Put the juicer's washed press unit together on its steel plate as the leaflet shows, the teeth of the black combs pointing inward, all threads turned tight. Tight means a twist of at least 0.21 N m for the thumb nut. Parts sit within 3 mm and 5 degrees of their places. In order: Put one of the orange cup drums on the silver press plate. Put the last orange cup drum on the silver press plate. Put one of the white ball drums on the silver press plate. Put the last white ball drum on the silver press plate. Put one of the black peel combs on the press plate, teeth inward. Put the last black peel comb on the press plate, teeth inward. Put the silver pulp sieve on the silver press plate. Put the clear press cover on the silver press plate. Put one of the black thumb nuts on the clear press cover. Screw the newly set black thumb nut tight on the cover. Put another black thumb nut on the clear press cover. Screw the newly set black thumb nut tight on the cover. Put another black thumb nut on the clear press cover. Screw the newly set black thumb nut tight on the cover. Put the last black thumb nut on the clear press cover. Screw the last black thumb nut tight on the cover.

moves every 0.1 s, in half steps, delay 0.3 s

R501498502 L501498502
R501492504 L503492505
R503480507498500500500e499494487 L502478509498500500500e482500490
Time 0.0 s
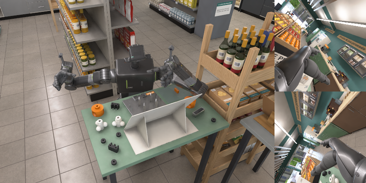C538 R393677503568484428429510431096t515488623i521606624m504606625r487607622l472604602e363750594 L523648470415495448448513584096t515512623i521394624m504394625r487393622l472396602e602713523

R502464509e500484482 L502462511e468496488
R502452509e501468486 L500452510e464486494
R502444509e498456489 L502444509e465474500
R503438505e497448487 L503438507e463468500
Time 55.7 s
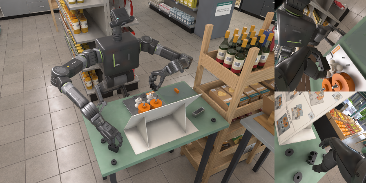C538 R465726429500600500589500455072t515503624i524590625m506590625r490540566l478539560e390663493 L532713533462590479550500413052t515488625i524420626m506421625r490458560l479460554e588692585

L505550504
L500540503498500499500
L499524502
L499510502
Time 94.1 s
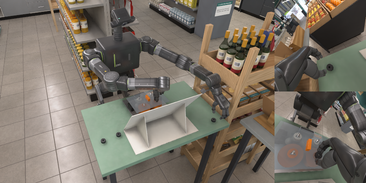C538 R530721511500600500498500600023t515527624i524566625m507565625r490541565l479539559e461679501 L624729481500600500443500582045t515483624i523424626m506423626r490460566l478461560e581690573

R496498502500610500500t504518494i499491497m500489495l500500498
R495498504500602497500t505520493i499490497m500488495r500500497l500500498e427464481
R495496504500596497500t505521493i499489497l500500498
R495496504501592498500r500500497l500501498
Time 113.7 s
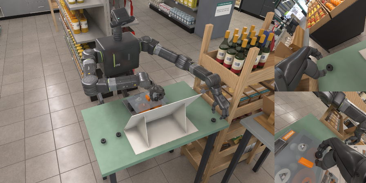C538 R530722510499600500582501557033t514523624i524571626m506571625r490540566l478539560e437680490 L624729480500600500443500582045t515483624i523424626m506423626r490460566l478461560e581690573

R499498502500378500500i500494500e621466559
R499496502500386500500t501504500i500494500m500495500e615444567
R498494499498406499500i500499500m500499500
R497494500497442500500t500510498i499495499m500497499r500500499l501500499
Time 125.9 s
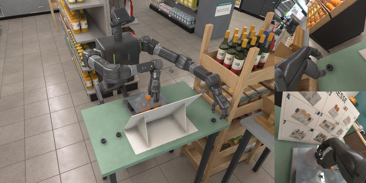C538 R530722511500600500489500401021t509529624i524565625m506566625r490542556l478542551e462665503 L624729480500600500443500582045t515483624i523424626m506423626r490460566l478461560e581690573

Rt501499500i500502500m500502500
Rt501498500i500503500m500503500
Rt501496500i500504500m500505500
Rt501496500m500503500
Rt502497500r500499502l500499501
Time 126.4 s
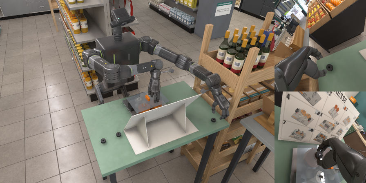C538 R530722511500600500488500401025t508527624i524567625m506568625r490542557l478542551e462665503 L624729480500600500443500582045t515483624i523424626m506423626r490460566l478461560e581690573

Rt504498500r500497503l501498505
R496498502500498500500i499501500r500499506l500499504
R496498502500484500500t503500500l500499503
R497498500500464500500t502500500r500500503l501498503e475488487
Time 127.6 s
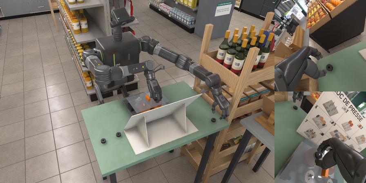C538 R530722511500600500549500413024t515527624i524567626m506567625r490540566l479539560e447663495 L624729480500600500443500582045t515483624i523424626m506423626r490460566l478461560e581690573

R496500502500532500500t502517494
R498498503500548500500i499493498r500500497l501500497
R499498502500562500500t503518494i498492498m499491496r500500497l501500498
R497498500500568500500t505520494i498490498m499489496l501500498e557506530
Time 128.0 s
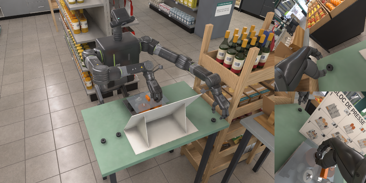C538 R530722511500600500546500411022t515528624i524565625m506566625r490540564l479539558e449663496 L624729480500600500443500582045t515483624i523424626m506423626r490460566l478461560e581690573

R497496500500562500500t508523493i498489497m499488496r500500497l500500498
R497496500500548500500t510524492i498488497l500500498
R497498500500528500500i498489496m499488495r499500497l500500498
Rt514523492l500501498
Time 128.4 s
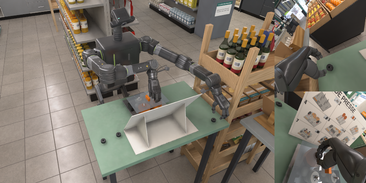C538 R530722511500600500512500401020t510530623i524565625m506565624r491540561l480539555e457664500 L624729481500600500443500582045t515483624i523424626m506423626r490460566l478461560e581690573

R494496501500504500500
Rt516524491r500501499l500501499
hold
Rt510515496i498493498m500492497 L492500504t500498500i500502500m500501500
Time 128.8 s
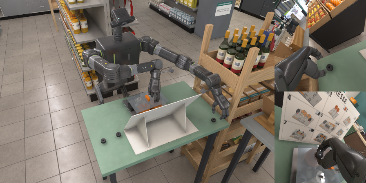C538 R530722511500600500489500401018t507531623i524563624m506565624r490540558l479540553e462665503 L624729480500600500443500582045t515483624i523424626m506423626r490460566l478461560e581690573

Rt501502500i500499500m500499500r500499500 L480512510t500492499i500505499m500504499r500500499l501499499
Rt499499500i500501500m500501500 L475528514t500499500i500502500m500501500r500499500l501500500
Rt500499500i500501500m500502500 L482544511t500492499i500504499m500505499r500500499l500500499
R499498502t500498500i500502500m500502500 L491550506t500501500i500501500m500501500r500500501l500500501
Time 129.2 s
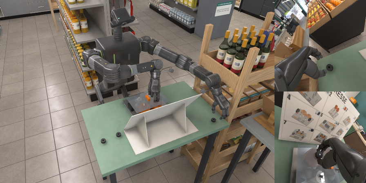C538 R530722511500600500489500401019t508531623i525564625m506565625r490541557l479541552e462665503 L623729480500600500443500582044t515483624i523424626m506423626r490460566l478461560e581690574

Rt500498500i500502500m500503500 L496542502t500497500i500505500m500505500
Rt503491500i499508500m500507500r500500502l500499502 L497526500t500498500m500505500
Rt505492501i499507500m500505500r500501505 L497512500i500505500
Rt506494501l500499505 Lt500497500i500504500m500505500
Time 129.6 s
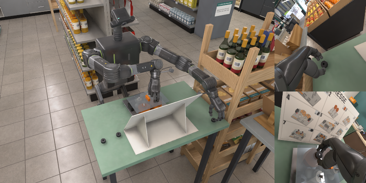C538 R530722511500600500489500401024t507528623i525566625m506568625r490540557l479541552e462665503 L620739482500600500443500582034t515477624i523429625m506427625r490460566l479461559e582697577

Rt505498501m500501500r500499504 Lt500497500
Rr500500502l500500502
Rr500500502l500500502 Lt500494499i500504499m500503499r500500499l500500499
Rr500500502 Lt501485496i499508498m500507497r500500497l500500497
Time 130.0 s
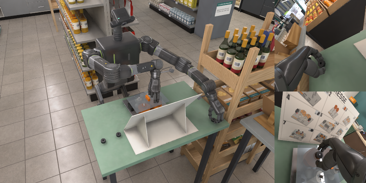C538 R530722511500600500488500401038t512520624i524573625m506573625r490540562l478539556e462665503 L620742482500600500443500582026t515475624i524434625m506433625r490460566l479461560e582698577

R497496500r500500502 L497494500t502479494i499511497m500510496l501500497
R494478498r500500502l501500501 L496476502t502482495i499510497m500508497r500500497
R488454496t501498500i500502500m500502500l501500501e487470498 L495452504m499509497r500500497l501499497
R461444479494496498500t501497500i500503500m500503500e461440489 L487424508500496500500t501486496i498509497m499507497
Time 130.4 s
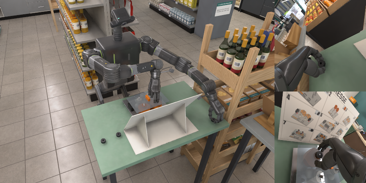C538 R530722511500600500489500401039t514520624i524574625m506574625r490540565l478539558e462665503 L620742482500600500443500582022t515473624i524435625m506435625r490460564l479461558e582698577

R426446458486490495500e420412481 L475406517500494500500t501492498i499506499m500504499r500500497e519464514
R396460439483486493500e385420470 L450402530500490500500i499505499r500500497l500500498
R382470431482486491500 L424410546500486500500l500500498
R377484427482486491500 L401440561502480501500i499506498r500499497l500500498
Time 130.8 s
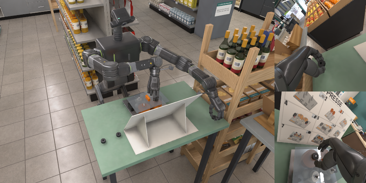C538 R526714508501600497490497401043t515518624i524576625m506576625r490540566l479539559e454654501 L619732483500600500442500581022t515473624i524436625m506436625r490460561l479460555e584693579

R380488427480486490500e349498473 L392460569502478501500t501490498l500499498
R382490423482484491500e341504487 L384474573502476501500
R384492422486484492500e332526498 L383476575502476501500
R392506413495486496500 L380480576502474501500t501491498i499505499r499499499l500499499
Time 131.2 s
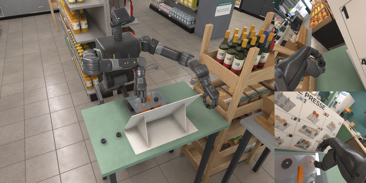C538 R506709495507599486499486401044t515517624i524576625m506577625r490540566l479539559e433648495 L606717491500600499435501576023t515473624i524436625m506435625r490460558l479460553e588691586

R402522403505486504500 L379480573502474501500e497494490
R419540394516486512500 L379478570502474501500t501492498m500503499r500498499e497466480
R436552391524488518500 L381478567503474502500i499505499e497436470
R454558407526490519500 L382480560503470502500t501493499r500499500e489396457
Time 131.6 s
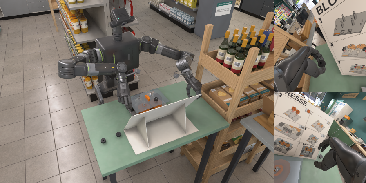C538 R481709476514597479510478403044t515517624i524576625m506577625r490540566l479539559e392655495 L580712507501600499422501562023t515473624i524436625m506435625r490459556l478459551e590692590

R469556430520492517500 L384482549503466502500i499504499e475364447
R480552456512494511500 L382478539502460501500e450344433
R488548479505498506500 L372478532502454501500t501494499l500500501
R495536494 L374480526502452501500t501495499i500503499m500502500r500500501e400376417
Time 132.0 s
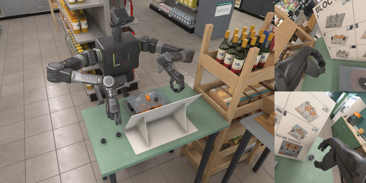C538 R469720456504600496520495402044t515517624i524577625m506577625r490540566l479539559e385660496 L556708519501600499411501546023t515474624i524436626m507435625r490457556l478458551e588674583

R500516500500500500500 L383486521502454501500m500501500r500501502l501501502e391388429
L409502515502462501500t500496499r500501502l501501502e405414450
L446524510500476503500i499502499r500501502l501501502e435452470
L474542505500488503500t500497499r500501502l500501502e461478482
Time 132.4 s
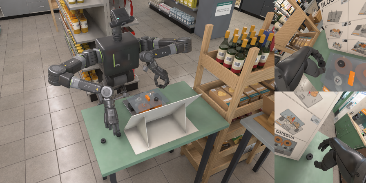C538 R467729452500600500521500402044t515517624i524577625m506577625r490540566l479539559e386663495 L532704525501600499401501517023t516474624i524435626m507435626r490457557l478458552e570647568

R503496502 L493548502t501496499e477490488
L499542502t501493499i500504500m500502499r500500501e483490493
L499526502t501490498i500506499m500504498r500499499l500499499e485488497
L498510503t501489497r500499498l501499498e491492498
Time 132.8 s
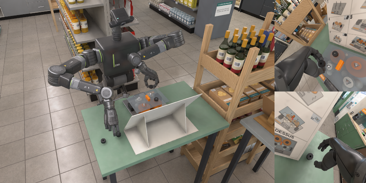C538 R467729452500600500522500402044t515517624i524577625m506577625r490540566l479539559e386663495 L521710526501600500400501502024t515474624i523435625m507435626r490459560l478460554e561641563

L500502503i499507498m499505498r500499497e497496500
Lt500491498i499506498m499504499l500499498e499496502
Lt500492498
hold
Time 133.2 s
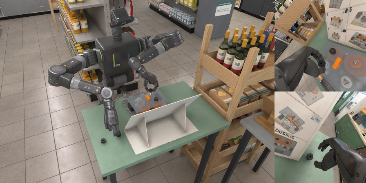C538 R467729452500600500522500402044t515517624i524577625m506577625r490540566l479539559e386663495 L521715526500600500400500502022t516473624i524436626m507435625r490458559l479459553e559639562

Li499505499
hold
R502498504 L502498504
R504496505 L504500505
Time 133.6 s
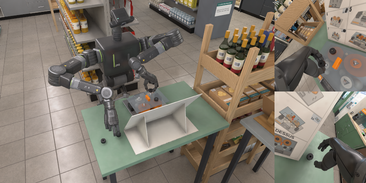C538 R467729452500600500522500402044t515517624i524577625m506577625r490540566l479539559e386663495 L521715526500600500400500502023t515474624i524436625m506436625r490458557l478458552e558639563

hold
Lt501492499
Lm501503500
Lt501493499l501501501
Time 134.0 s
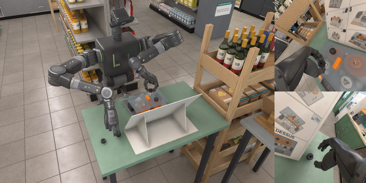C538 R467729452500600500522500402044t515517624i524577625m506577625r490540566l479539559e386663495 L521715526500600500400500502023t515473624i524436626m506436625r490458557l478458552e559639563

Lt501494499i499504499m500502499r500500501
L503504502t501495499i499503499m500501499r500500502l501501502
L503510502t500496499r500501503l500501502
L503514502t500497499r500501503l500501503
